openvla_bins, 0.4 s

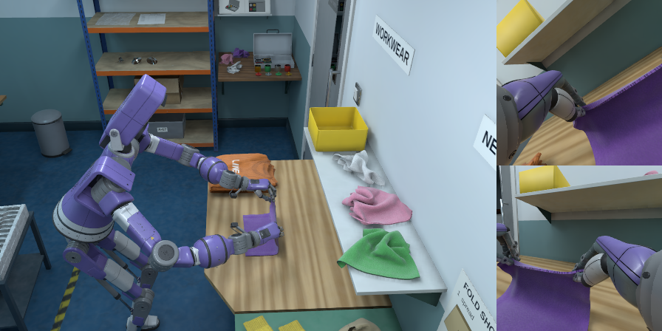R 116 269 1818, 38 16 91, 84 -47 -27, 0, tips 15 39 124, 22 49 125, 4 47 125, -13 47 122. L 106 154 1977, 54 68 49, -84 47 27, 0, tips 14 -39 124, 22 -53 126, 3 -53 127, -13 -47 122. Base. Camera 2141, 1 -83 -56

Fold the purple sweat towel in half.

125 130 128 128 129 127 0 128 128 128 128 128 128 128 128 128 128 128 128 125 130 128 128 128 125 0 128 128 128 128 128 128 128 128 128 128 128 128 128 128 128
